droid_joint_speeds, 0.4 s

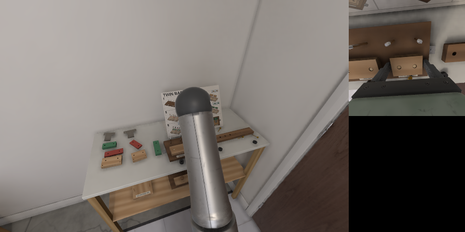R joints 1 39 -28 100 23 47 -40, 531 -200 33, -1 0 -100, 0 -100 0, 90. Torso joints 451. Base. Camera 16 123 677, 77 -25 -59, -31 -95 0

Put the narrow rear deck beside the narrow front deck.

[-0.13, -0.15, -0.06, -0.01, -0.10, 0.15, 0.15, 0.18, 0.000, 0.000, 0.000, 0.000]
